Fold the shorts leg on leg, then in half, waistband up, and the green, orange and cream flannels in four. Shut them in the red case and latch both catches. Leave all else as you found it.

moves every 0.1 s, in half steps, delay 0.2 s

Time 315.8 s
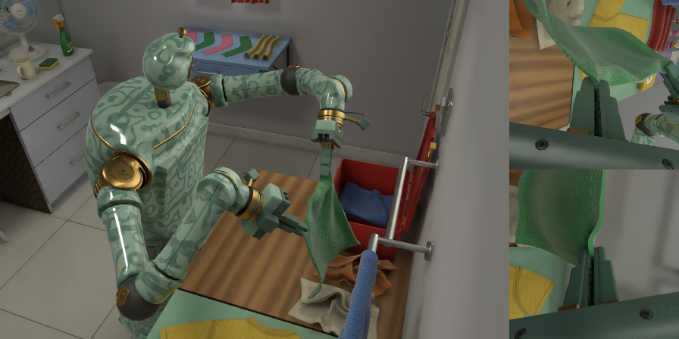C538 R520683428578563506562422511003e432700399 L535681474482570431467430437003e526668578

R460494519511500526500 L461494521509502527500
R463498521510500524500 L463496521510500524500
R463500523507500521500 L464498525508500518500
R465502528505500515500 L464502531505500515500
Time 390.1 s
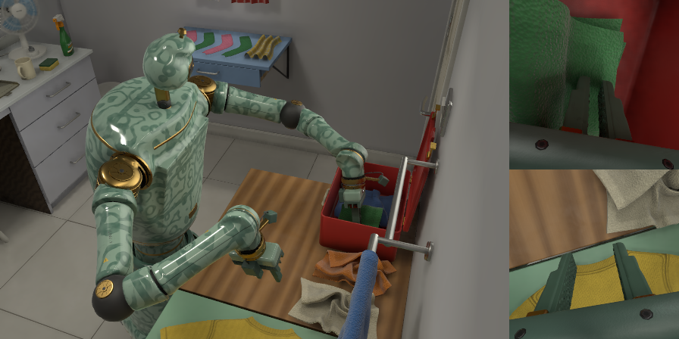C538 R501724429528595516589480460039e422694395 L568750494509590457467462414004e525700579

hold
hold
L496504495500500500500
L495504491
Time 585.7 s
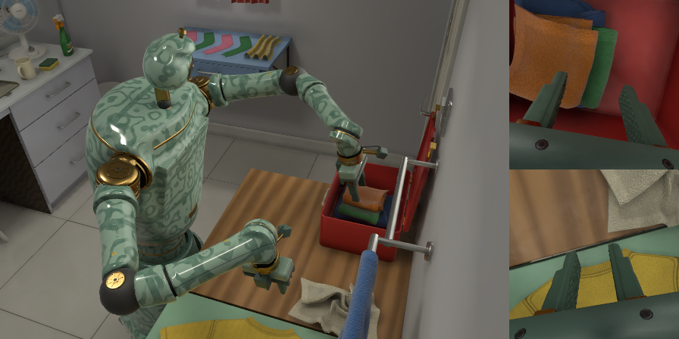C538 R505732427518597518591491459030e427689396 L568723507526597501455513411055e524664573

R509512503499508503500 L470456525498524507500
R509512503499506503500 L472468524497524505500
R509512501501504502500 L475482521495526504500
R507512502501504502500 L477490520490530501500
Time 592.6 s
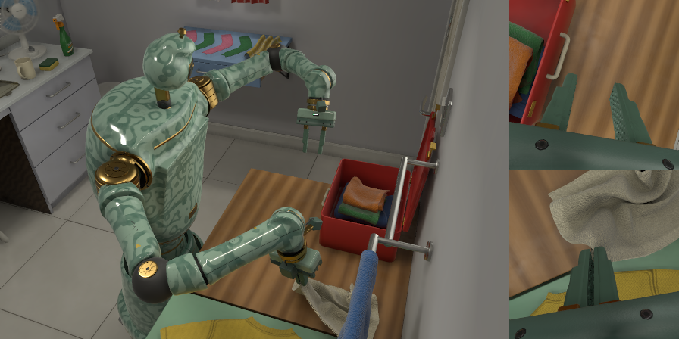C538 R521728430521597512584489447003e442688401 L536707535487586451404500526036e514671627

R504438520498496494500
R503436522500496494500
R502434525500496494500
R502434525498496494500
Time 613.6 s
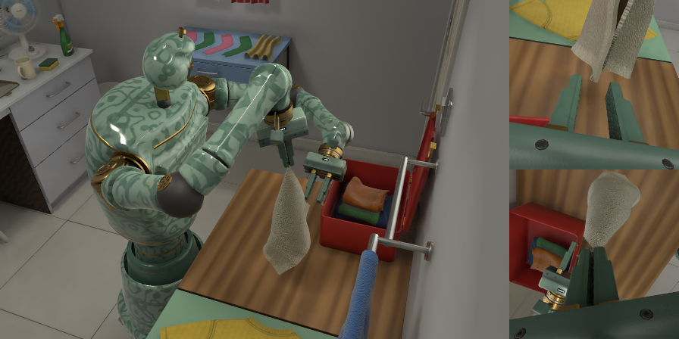C538 R514664463518598504403518485002e458648421 L531710484459544420411501546027e525694595

L489506478e501498485
L487508479e502500487
L491506484e501502489
L494506489e499502492
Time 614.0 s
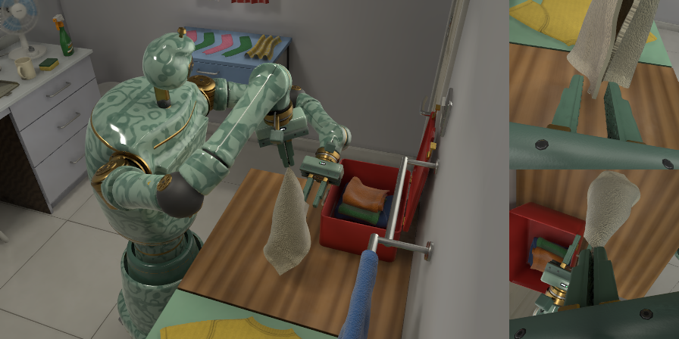C538 R514664463518598504403518485002e458648421 L528711479459544420411500546024e526693592

L496502495
hold
hold
hold
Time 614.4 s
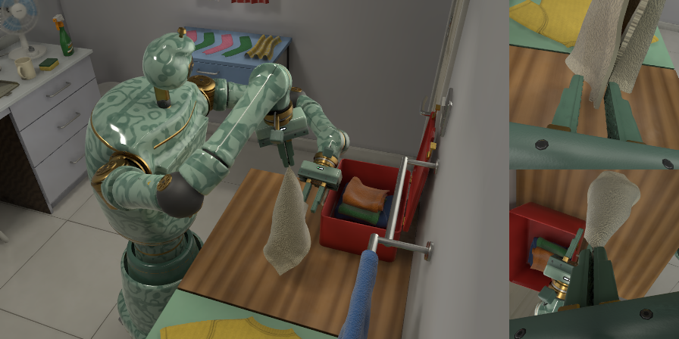C538 R514664463518598504403518485002e458648421 L527712477459544420411500546024e526694590

hold
hold
L498498501500500500490
hold
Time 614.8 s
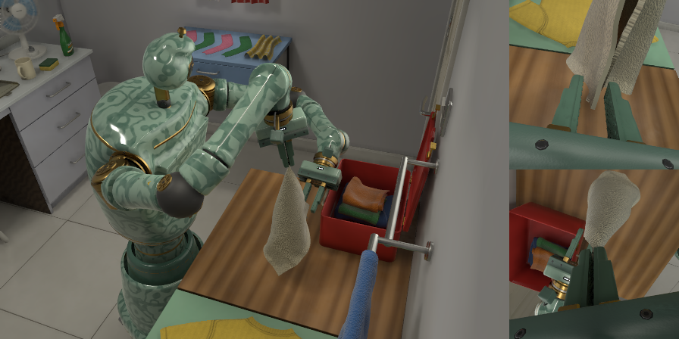C538 R514664463518598504403518485002e458648421 L527712477459544420411500546024e526694590

hold
hold
L500500500500500500495
hold
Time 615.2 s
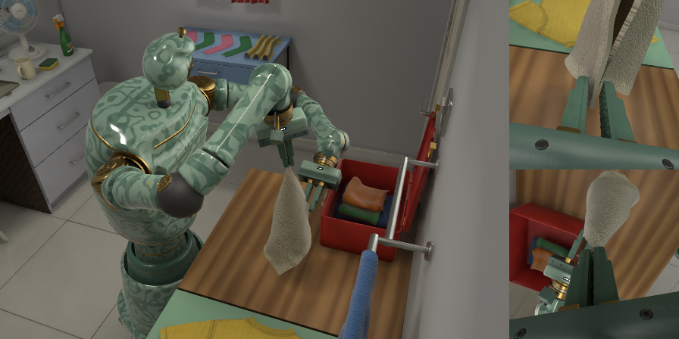C538 R514664463518598504403518485002e458648421 L526712477459544420411500546014e526694590

L498500501500500500497
hold
hold
hold
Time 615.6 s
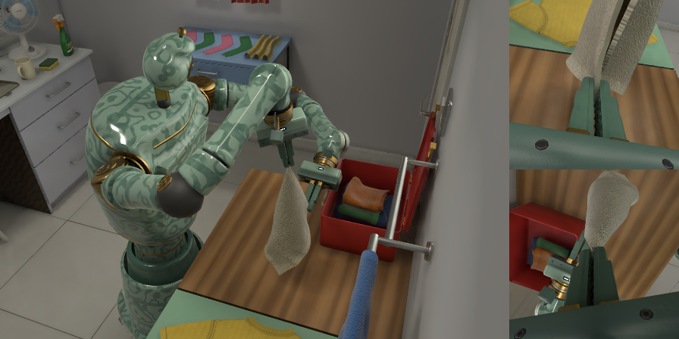C538 R514664463518598504403518485002e458648421 L527712477459544420411500546004e526694589

hold
L498498501500500500490
hold
hold
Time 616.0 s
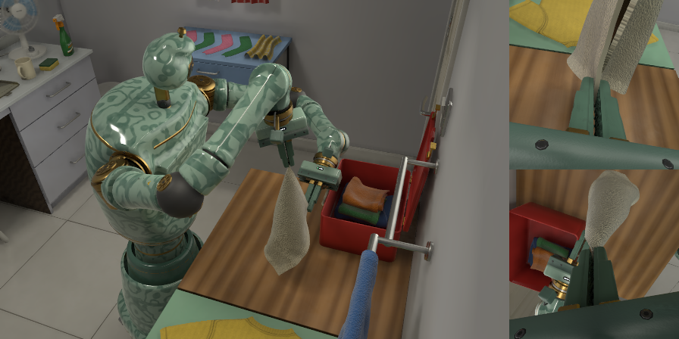C538 R514664463518598504403518485002e458648421 L527712477459544420411500546004e526694590

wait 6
R498498501500494500500 L501498502501498497500
R498498501499486498500 L499496504503498497500
R496500499497482497500 L498492507507500496500
R495502497497478497500 L499490509509500495500
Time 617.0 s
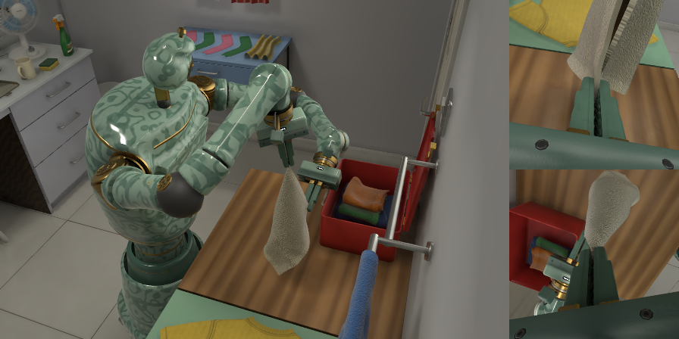C538 R514664463518598504403518483002e458648421 L527712477460544420411501545003e526693590

R495502497497476499500 L499490511509498497500
R495504497496474499500 L498488513507498496500
R493504498495472497500 L497484516509498495500
R491504497495470497500 L497482518511498494500
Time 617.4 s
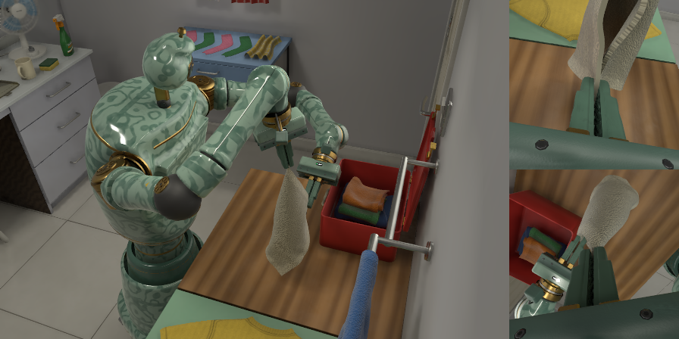C538 R514665463519598505407519468002e457648419 L527710479462550422410500544003e526689591

R492504496495470497500 L497482518511498494500
R492504496495468497500 L497482518511498494500
R492506496494468496500 L498480520511500494500
R490506495496468495500 L497480522511498494500
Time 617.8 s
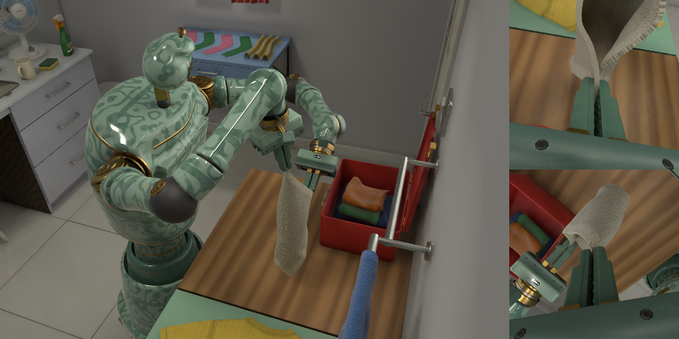C538 R512666462519598505417519447002e455649418 L526707482465557426410501543003e527683593

R488508496495466497500 L497480522513498494500
R491508497495466497500 L497480522513498494500
R491506497495464497500 L497480522511498494500
R491506497495464497500 L496480520511498494500
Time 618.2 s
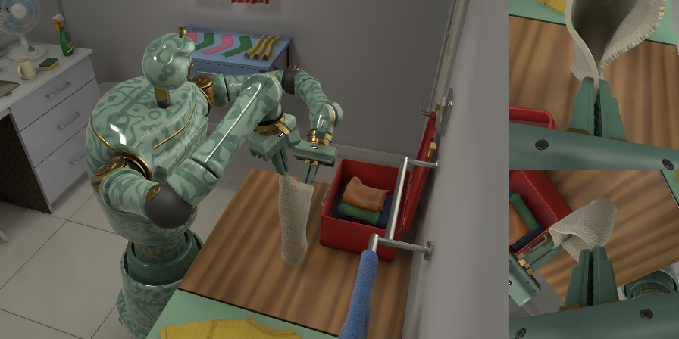C538 R511668461520598507434519427002e452650415 L526703487469565431409501542003e526676595

R491508497495466497500 L496482520513498494500
R492508496494466496500 L496482520513498494500
R491508499494466496500 L496482518511498494500
R491508499495468497500 L496484518511498494500
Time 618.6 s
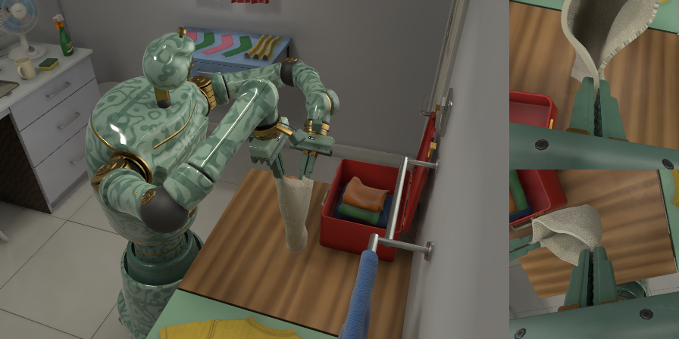C538 R509670460520598508457517411002e450651413 L525699492473572436409502541003e525670597

R493508498495468497500 L497488516513498494500
R492508501495468497500 L496488514511498494500
R492508501497470497500 L496488512510498492500
R494510500496468495500 L494490513510498492500
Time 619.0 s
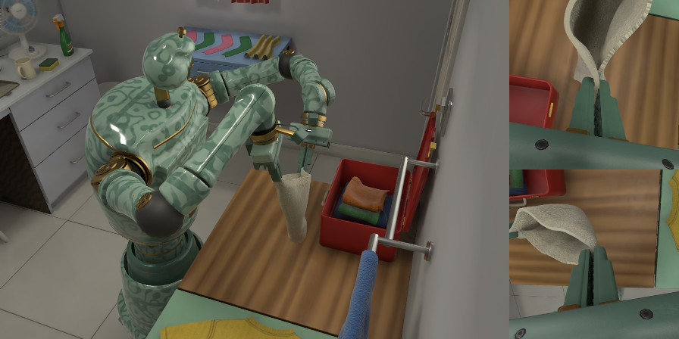C538 R507672459521597509481513403002e448652411 L525696496478579443408503539003e524664598

R492512501494466496500 L494492513511498494500
R492512501494468496500 L494492513511498494500
R492514501494468496500 L494490513512498492500
R492516501494466496500 L494490513512498492500
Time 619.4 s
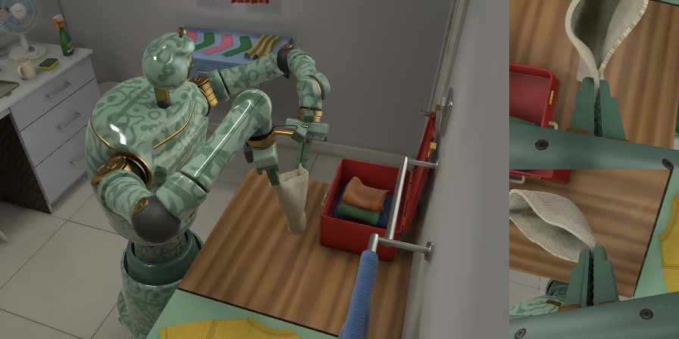C538 R506674459521597511507510401002e447653409 L524694498483584449408504538003e523659598

R491516503494464496500 L494492513510498492500
R492518503494464496500 L492492513510498492500
R492518501494466496500 L492490513513498494500
R490518501494466496500 L491492511513498494500
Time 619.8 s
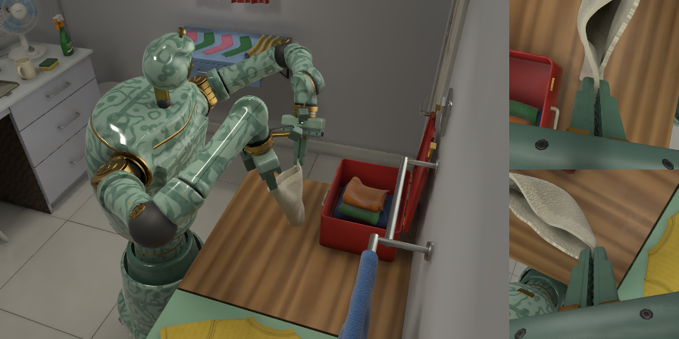C538 R504678460521597512532505406002e445655408 L522692501488589456407506537003e521654597

R491518503494466496500 L493492511512498492500
R492516503494466496500 L494492513510498492500
R492516501495466497500 L493492511510498492500
R492516503497468497500 L493494511511498494500
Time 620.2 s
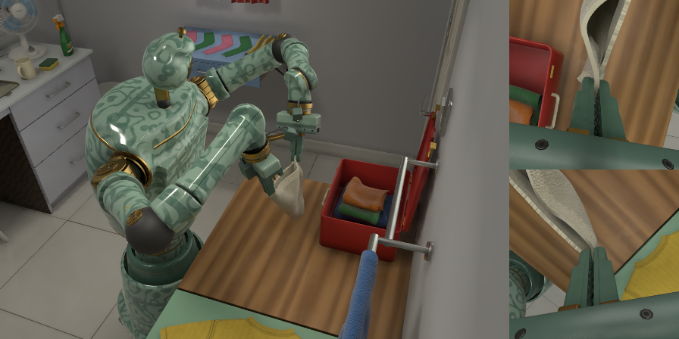C538 R503682460521597513556499417002e444658406 L521691504494593464407508536003e519649595

R492516503496470495500 L493494511511498494500
R492514503494470496500 L494494508510500492500
R492512503495472497500 L494494506508500493500
R494512502495472497500 L496496508509498495500
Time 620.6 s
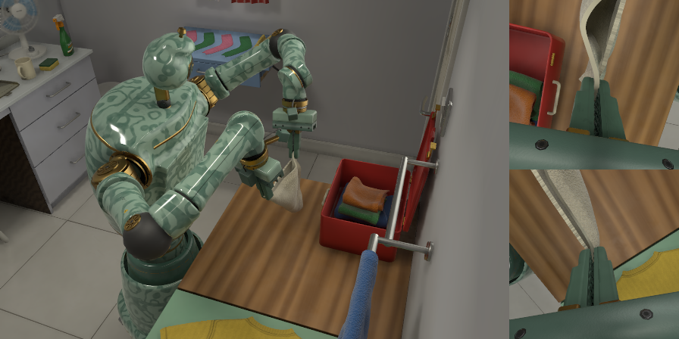C538 R501686460521597515575494434002e442660404 L520689506499596472407510536003e517644594

R496510499497474497500 L496496508509498495500
R496508499497478497500 L496496506507498496500
R496504501497480497500 L497496503507498496500
R498502501497482497500 L499498503507500496500
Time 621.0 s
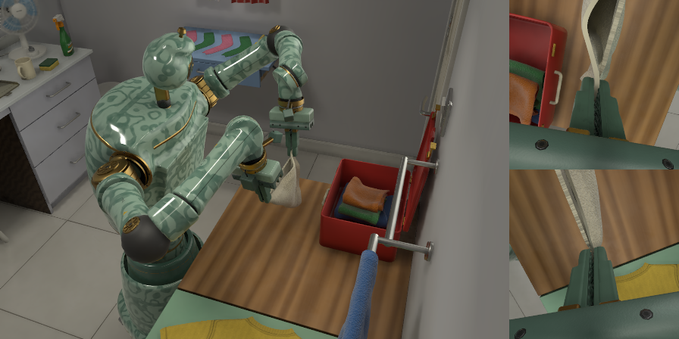C538 R500689461520597516587490452002e441661404 L519689508504598478407511536003e516641592

R498500501497490499500
hold
hold
L498498501
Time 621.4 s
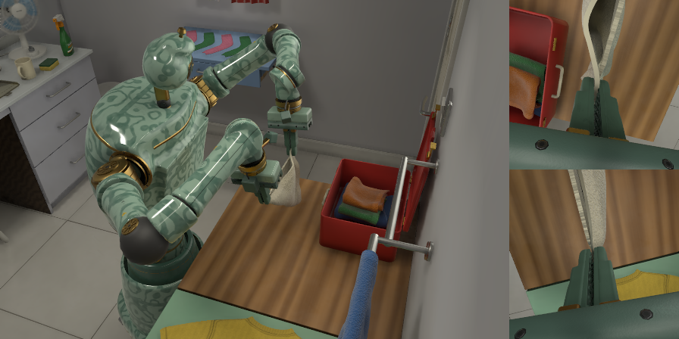C538 R500690461520597516592488463002e441661403 L519688508506598482407512536003e515639590

hold
hold
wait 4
L498500501500498500509
hold
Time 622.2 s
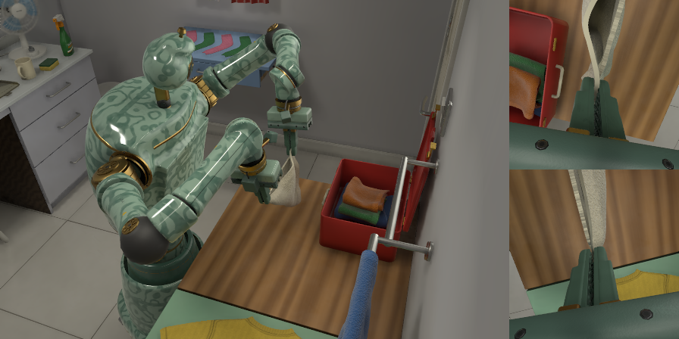C538 R500690461519597516592488463002e441661403 L518688508506598482407512536003e515639590

L501498502
hold
L499498504
L499500504
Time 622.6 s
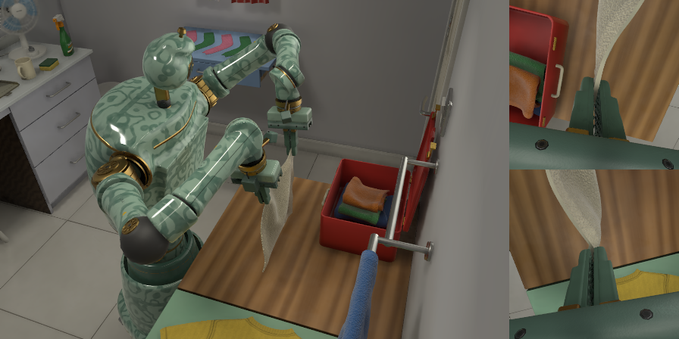C538 R500690461519597516592488463002e441661403 L519688508506598482407512535004e515639590

L500500506
L503498508
L503498509
L501498508
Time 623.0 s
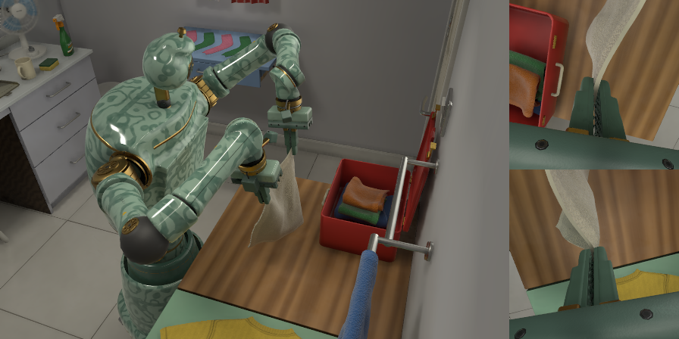C538 R500690461519597516592488463002e441661403 L519688509506598482407512535004e515639591

L500498506
hold
L501500502
hold
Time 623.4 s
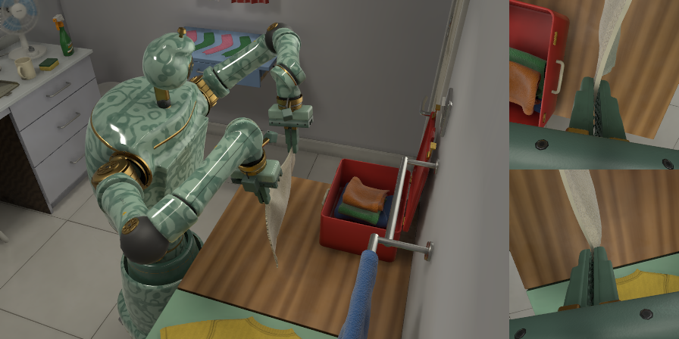C538 R500690461519597516592488463002e441661403 L519688511506598482407512535004e515639593

hold
hold
hold
hold
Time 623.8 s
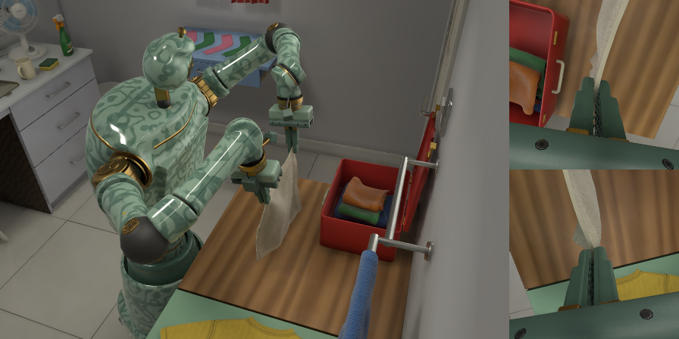C538 R500690461519597516592488463002e441661403 L520688511506598482407512535004e515639593

hold
hold
hold
hold
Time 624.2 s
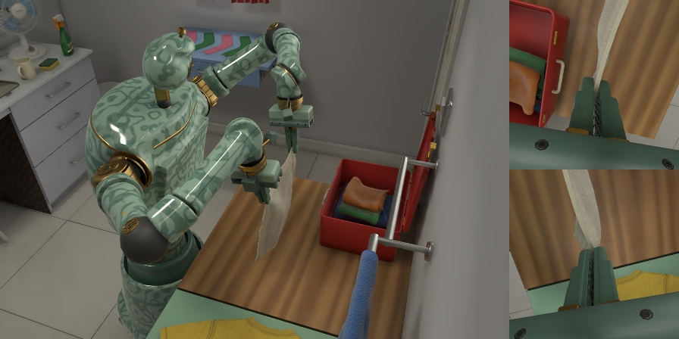C538 R500690461519597516592488463002e441661403 L520688511506598482407512535004e515639593

hold
hold
hold
hold
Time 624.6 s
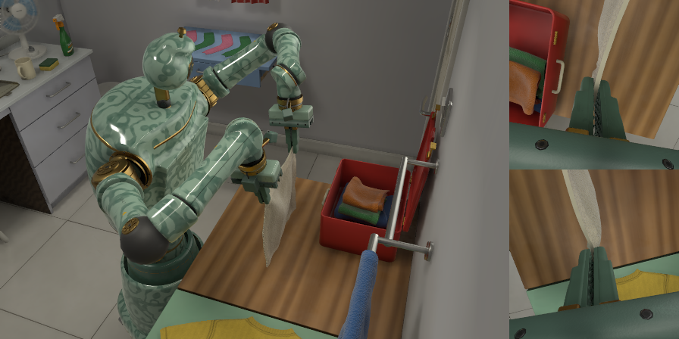C538 R500690461519597516592488463002e441661403 L520688511506598482407512535004e515639593

hold
hold
hold
hold
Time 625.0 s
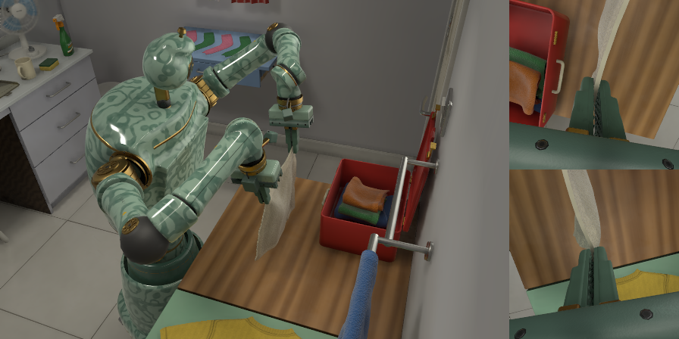C538 R500690461519597516592488463002e441661403 L520688511506598482407512535004e515639593

hold
hold
hold
hold
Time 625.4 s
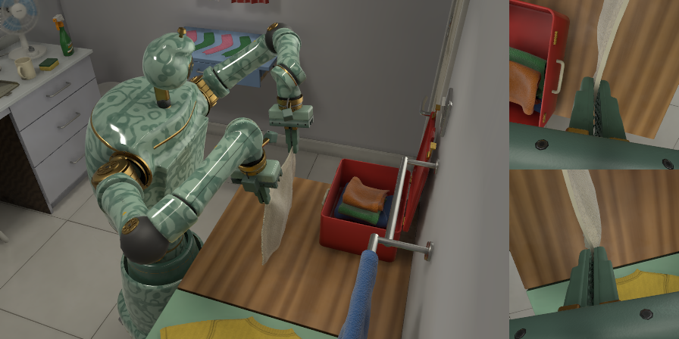C538 R500690461519597516592488463002e441661403 L520688511506598482407512535004e515639593

hold
hold
hold
hold
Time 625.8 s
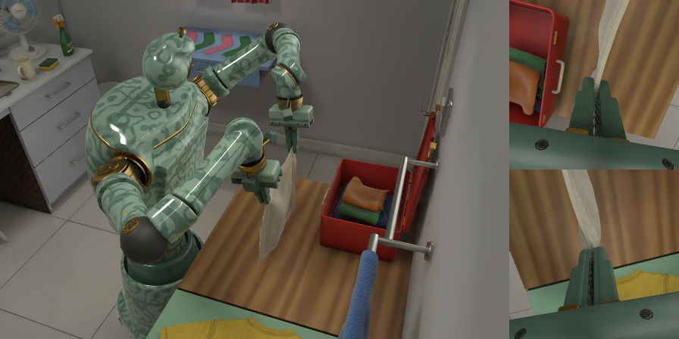C538 R500690461519597516592488463002e441661403 L520688511506598482407512535004e515639593

hold
hold
hold
hold
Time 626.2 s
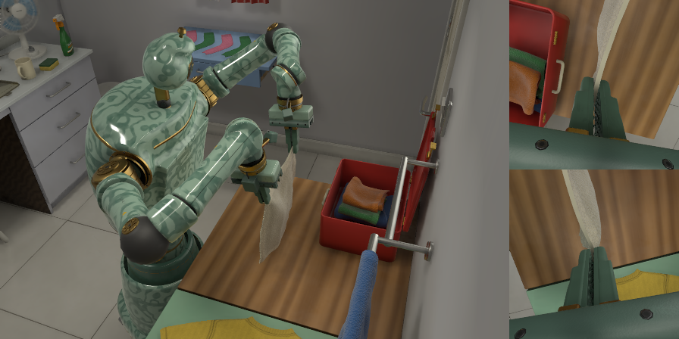C538 R500690461519597516592488463002e441661403 L520688511506598482407512535004e515639593

hold
hold
hold
hold
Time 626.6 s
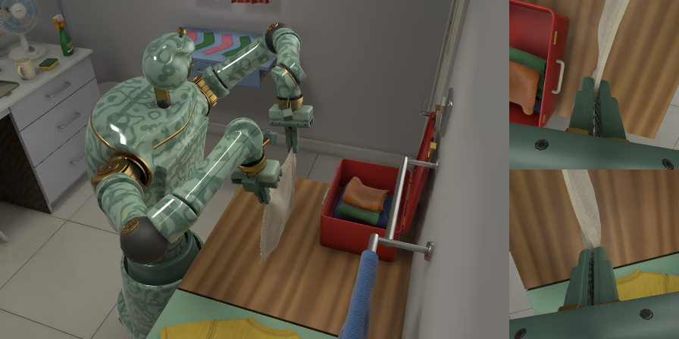C538 R500690461519597516592488463002e441661403 L520688511506598482407512535004e515639593

hold
hold
hold
hold
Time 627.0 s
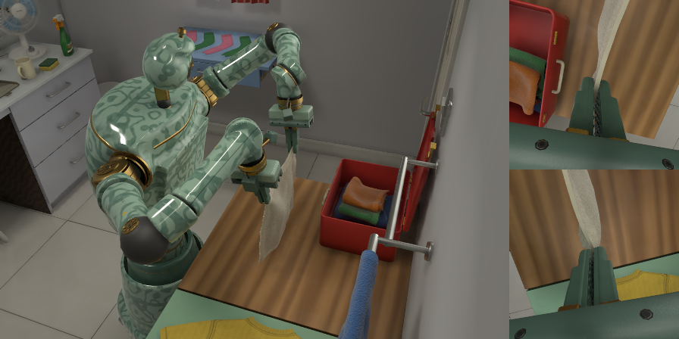C538 R500690461519597516592488463002e441661403 L520688511506598482407512535004e515639593

hold
hold
hold
hold
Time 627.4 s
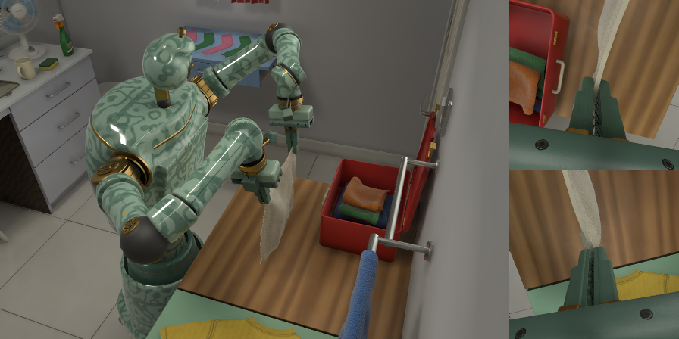C538 R500690461519597516592488463002e441661403 L520688511506598482407512535004e515639593

hold
R500500500496500501500 L500500500500500500490
R499500498491500503500
R501500497486500502500 L502502499499500498500
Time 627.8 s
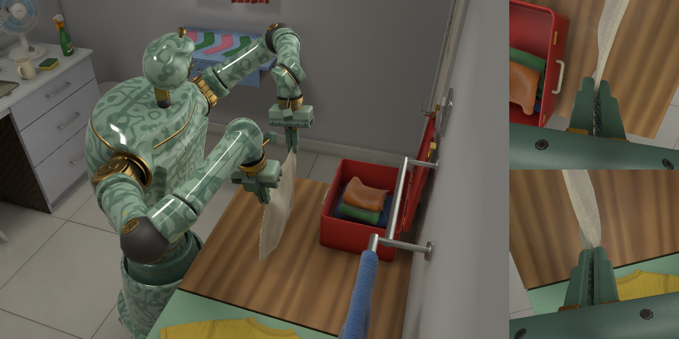C538 R500690461519597516592488463002e441661403 L520688511506598482407512535004e515639593

R504500499484500503500 L502504499
R503500497485502505500 L502504499499500498500e497496499
R503500497485502505500 L504504499
R499502498486500502500 L502502499499500498500
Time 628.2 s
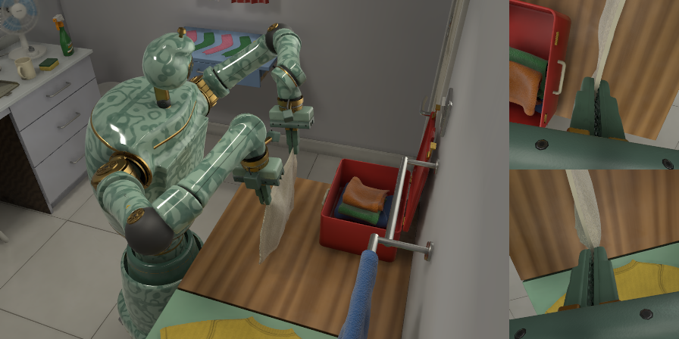C538 R501690460516598506592487464002e444658406 L520689511507598482407513535003e515640593

R500500500488500502500 L500502500
hold
hold
hold
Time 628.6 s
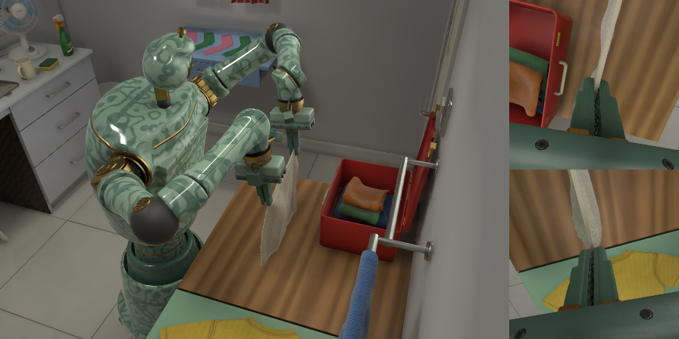C538 R501691460514599496592486464002e446654409 L521690510508598482407514535003e515639593

hold
hold
hold
hold
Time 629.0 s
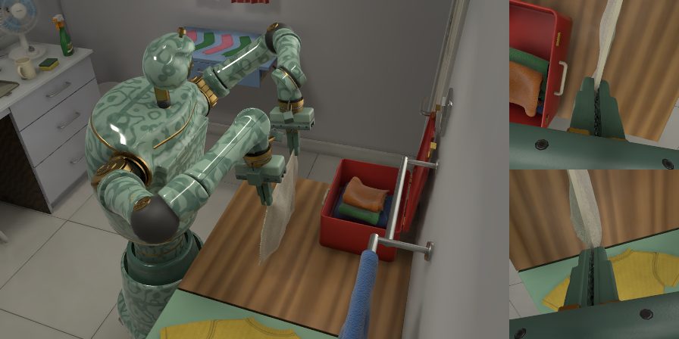C538 R501691460514599496592486464002e446653409 L521690510508598482407514535003e515639593

hold
hold
hold
hold
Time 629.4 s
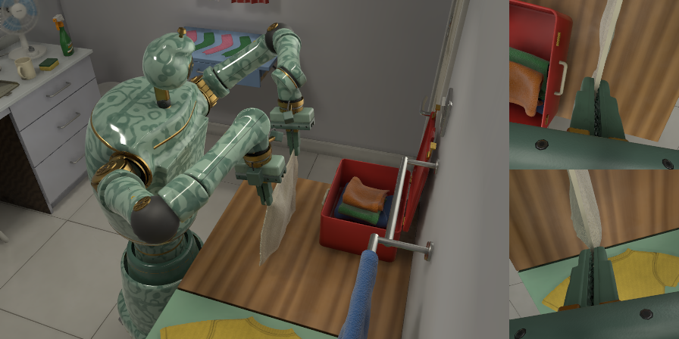C538 R501691460514599496592486464002e446653409 L521690510508598482407514535003e515639593

hold
hold
hold
hold
hold
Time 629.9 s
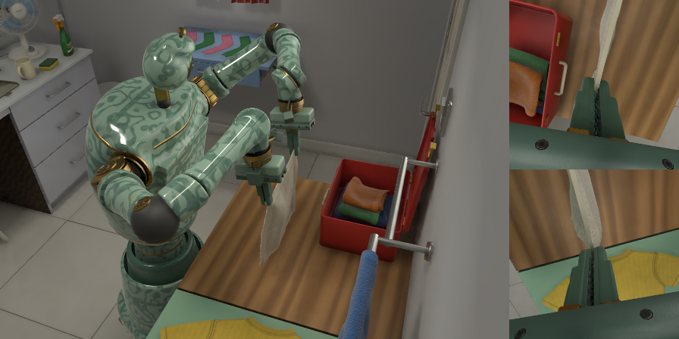C538 R501691460514599496592486464002e446653409 L521690510508598482407514535003e515639593

hold
R509502497 L509502497499500498500
R518506492499500498500 L521504493
R530510488 L530510488499500496500
R535510486499500496500 L534512487
R530512488498500494500 L530514490497500497500
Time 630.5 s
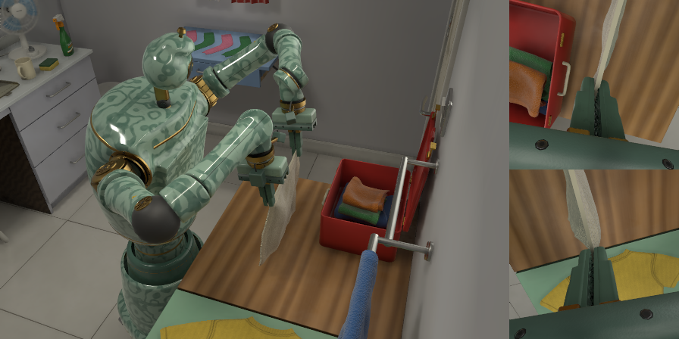C538 R503691459514599496592485464002e447654409 L523691510508598482408514535003e515640592

R521516493 L521516493497500497500
R504520499 L504518499499500498500
R487522504501500502500 L487522504501500502500
R475524508501500504500 L475524508501500504500
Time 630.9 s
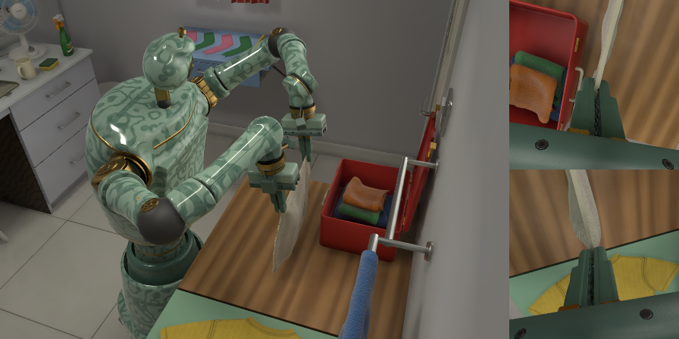C538 R510695456517599495592483464002e449656410 L530694507510597480408517535003e517642590

R470526512502500506500 L468524513501500504500
R465522514502500506500 L465522514502500506500
R461518515503500508500 L463518514502500506500
R459516516503500508500 L461516515502500506500
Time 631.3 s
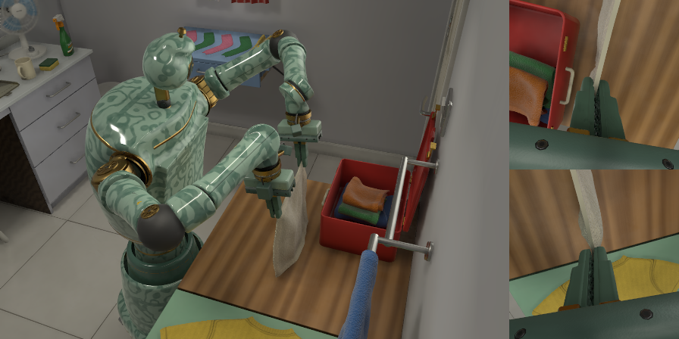C538 R506700458514599496592485464002e448659408 L525699509508598481408515535003e518645591

R459516516502498506500 L459516516503500508500
R461520515503498508500 L459518516505500509500
R463522514503500509500 L463522514505500509500
R465524514503500509500 L465524514503500509500
